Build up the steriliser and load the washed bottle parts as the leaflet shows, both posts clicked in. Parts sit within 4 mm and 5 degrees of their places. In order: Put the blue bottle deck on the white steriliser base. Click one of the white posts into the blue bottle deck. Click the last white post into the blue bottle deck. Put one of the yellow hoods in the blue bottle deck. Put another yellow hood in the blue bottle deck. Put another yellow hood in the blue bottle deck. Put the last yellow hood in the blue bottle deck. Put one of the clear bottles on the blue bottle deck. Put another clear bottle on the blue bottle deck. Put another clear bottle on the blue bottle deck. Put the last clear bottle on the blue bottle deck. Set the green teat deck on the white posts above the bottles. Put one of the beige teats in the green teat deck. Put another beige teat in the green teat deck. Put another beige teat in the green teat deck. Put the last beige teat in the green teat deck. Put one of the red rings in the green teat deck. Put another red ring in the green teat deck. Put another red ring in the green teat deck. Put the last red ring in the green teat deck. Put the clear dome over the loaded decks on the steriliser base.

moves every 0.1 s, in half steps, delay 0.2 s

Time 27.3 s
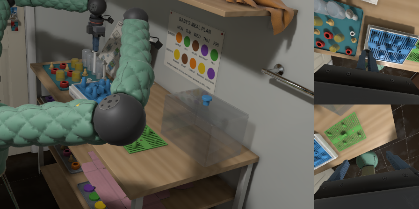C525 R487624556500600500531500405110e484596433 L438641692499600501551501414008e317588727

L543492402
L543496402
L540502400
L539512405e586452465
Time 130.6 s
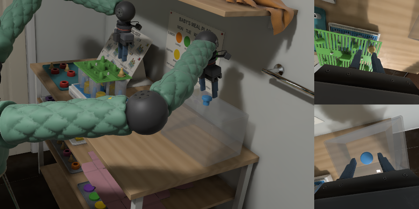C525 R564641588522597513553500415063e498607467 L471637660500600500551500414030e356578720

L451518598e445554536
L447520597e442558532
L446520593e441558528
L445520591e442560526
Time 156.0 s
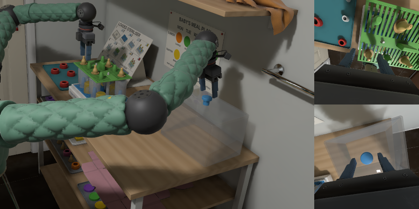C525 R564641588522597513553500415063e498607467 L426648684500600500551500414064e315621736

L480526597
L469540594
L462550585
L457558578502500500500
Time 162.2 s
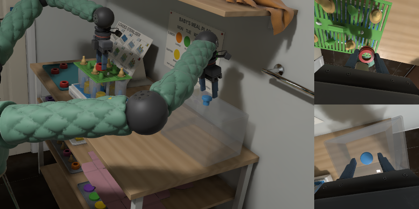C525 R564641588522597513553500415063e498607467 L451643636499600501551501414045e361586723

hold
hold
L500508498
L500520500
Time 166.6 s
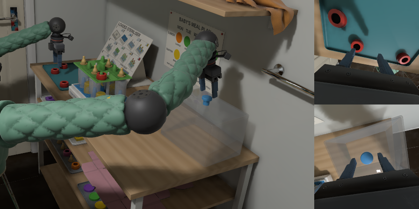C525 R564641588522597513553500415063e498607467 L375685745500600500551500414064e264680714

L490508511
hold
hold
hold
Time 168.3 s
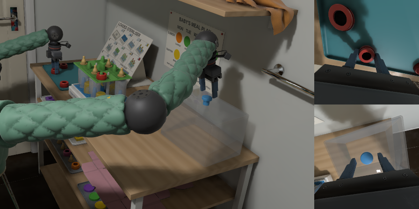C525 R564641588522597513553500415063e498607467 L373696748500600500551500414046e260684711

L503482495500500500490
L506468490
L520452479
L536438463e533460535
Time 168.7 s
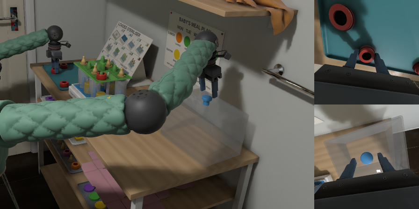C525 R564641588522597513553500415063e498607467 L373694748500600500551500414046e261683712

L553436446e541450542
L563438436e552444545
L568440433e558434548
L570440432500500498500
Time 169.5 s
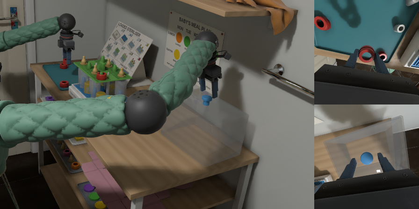C525 R564641588522597513553500415063e498607467 L397670725500600500551500414046e282660728

L568440431
L568440431
L568440433
L568442433
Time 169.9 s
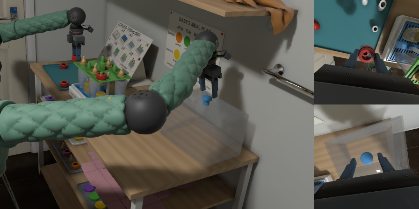C525 R564641588522597513553500415063e498607467 L412658711500600500551500414046e297641734

L570444430e588400506
L570446430e591408501
L570454430e591414495
L571458428e594412488
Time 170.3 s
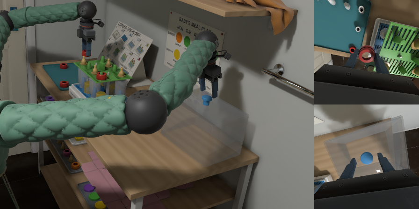C525 R564641588522597513553500415063e498607467 L428646696500600500551500414046e314620736

L575466425e599416483
L575476425e600428481
L577488425e602438478
L575498427e603444474
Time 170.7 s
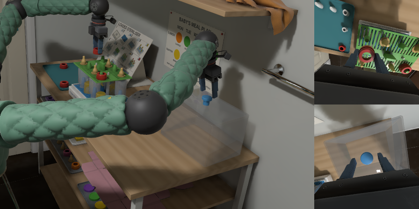C525 R564641588522597513553500415063e498607467 L444639681500600500551500414046e334602733

L568512431e596456473
L556522442e583470477
L536526461e560488484
L518520481
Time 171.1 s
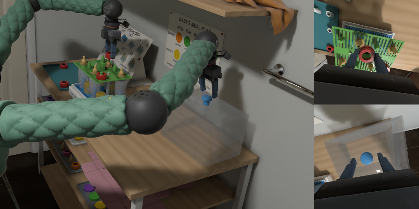C525 R564641588522597513553500415063e498607467 L460640666500600500551500414046e352592728

L504510493
hold
hold
hold
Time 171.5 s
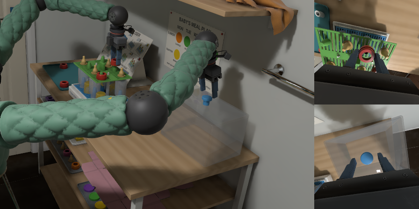C525 R564641588522597513553500415063e498607467 L464644663500600500551500414046e355592727

L498508499
L498520499
L498530499
L497530497
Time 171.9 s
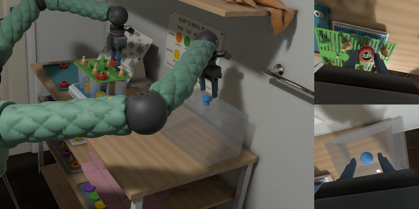C525 R564641588522597513553500415063e498607467 L464646663500600500551500414046e355593727

L497522497
L498510499500500500512
hold
hold
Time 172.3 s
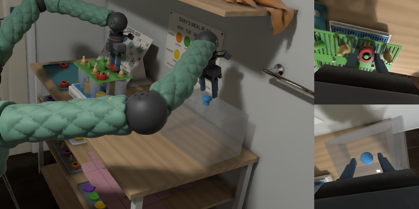C525 R564641588522597513553500415063e498607467 L464652663500600500551500414046e355594728

L499496496
L499494496
L500482498e514502499
L498464499e512498497
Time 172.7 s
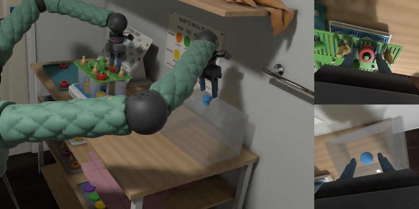C525 R564641588522597513553500415063e498607467 L464652663500600500551500414058e355594728

L492440502e504486493
L485422508e494482493
L464428523e472496502
L444452542e452518513
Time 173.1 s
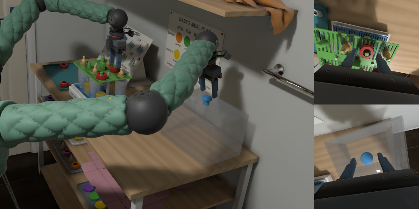C525 R564641588522597513553500415063e498607467 L463643664500600500551500414058e353592727

L427480556e434542524
L420502562
L416516563
L414522561
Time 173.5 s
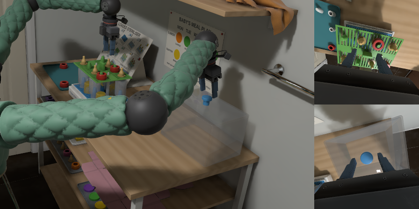C525 R563641588522597513553500415063e498607467 L450635673501600500551499414058e336600732

L415528557
L416530555
L416534553
L417538550
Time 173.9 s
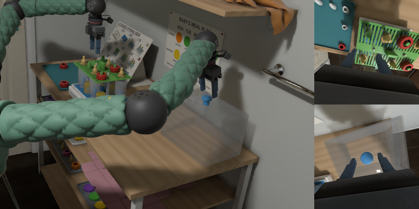C525 R564641588522597513553500415063e498607466 L432641687501600500551499414058e316617735

L424552543
L434566534
L444580525
L449588520
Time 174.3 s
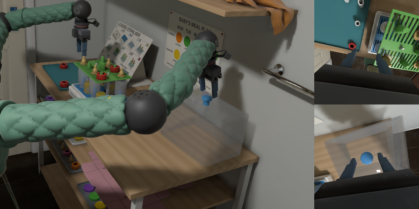C525 R564641588522597513553500415063e498607467 L415652698501600500551499414058e299638735

L451594518e444574480
L450594516e439564475
L451586511
L454580507
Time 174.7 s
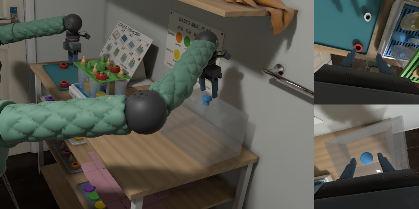C525 R564641588522597513553500415063e498607467 L404672702500600500551500414058e285656730

L468556503
L480534501
L492514500
hold
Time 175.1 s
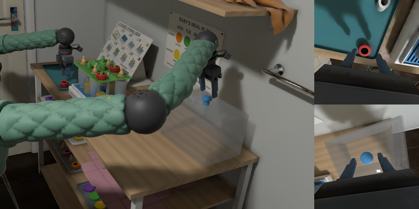C525 R564641588522597513553500415063e498607467 L397687704500600500551500414058e277665725

L498496499
hold
hold
hold
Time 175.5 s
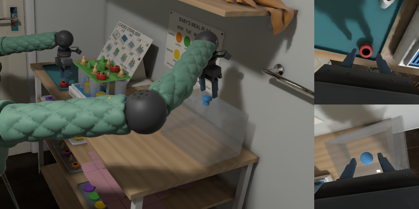C525 R564641588522597513553500415063e498607467 L395689704500600500551500414058e275667724

L502506500
L502516501
L500526500
L500528498
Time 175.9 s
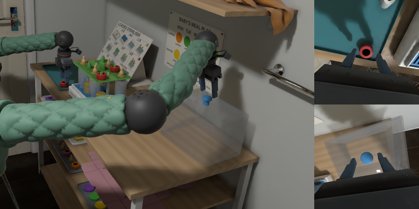C525 R564641588522597513553500415063e498607467 L396691705500600500551500414058e275667724

L500520498
L498510499
hold
hold
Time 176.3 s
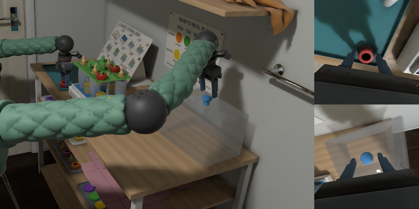C525 R564641588522597513553500415063e498607467 L396696705500600500551500414058e274668723

L500496498500500500460
L500496498500500500460
L500496498502500500460
L499498496502500500490
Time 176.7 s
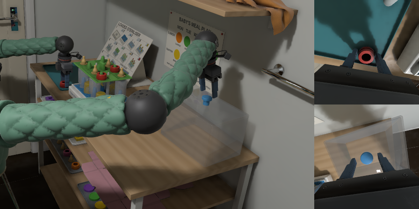C525 R564641588522597513553500415063e498607467 L396696705500600500551500414046e274668723

L497494497500500500490
L498482499500500500490
L501466496e513480511
L507440488e529462520
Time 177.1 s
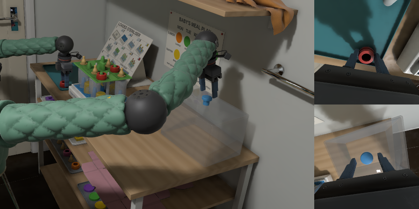C525 R564641588522597513553500415063e498607467 L396695705500600500551500414046e274668723

L514416482
L523402474
L525402467
L527400465
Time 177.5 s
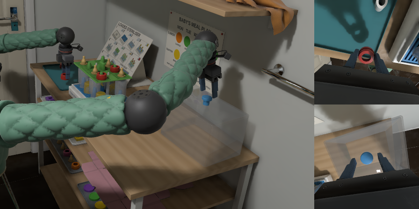C525 R564641588522597513553500415063e498607467 L399679702500600501551500414046e281660728

L529402465
L530400462
L532402460
L537408456
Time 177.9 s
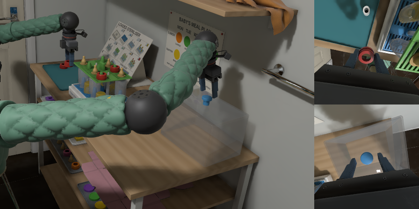C525 R564641588522597513553500415063e498607467 L405658694500600501551501414046e294645733

L542416449
L548434442e573406505
L556454433e579412502
L565476425
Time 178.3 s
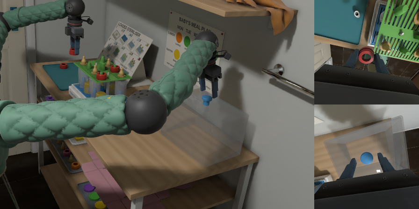C525 R564641588522597513553500415063e498607467 L415641684500600501551501414046e307625735

L566494423
L561512428
L551524437
L534524459e552478496
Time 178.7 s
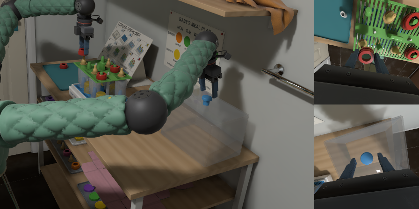C525 R564641588522597513553500415063e498607467 L429640669499600501551501414046e324607734

L516520480
L504512493
hold
hold
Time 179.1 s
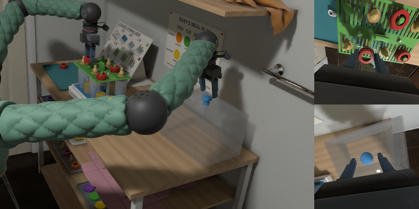C525 R564641588522597513553500415063e498607467 L434644663500600500551500414046e330604733

hold
L501508498
L502520501
L502528501
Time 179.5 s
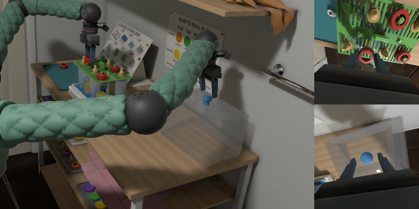C525 R564641588522597513553500415063e498607467 L434645663500600501551500414046e331604733

L500532498
L497524497
L497510497500500500512
hold
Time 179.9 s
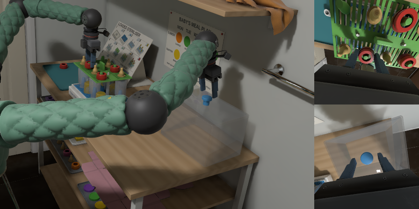C525 R564641588522597513553500415063e498607467 L435651664500600500551501414046e331606734

hold
hold
L500494498
L500482498
L498464499500500500506
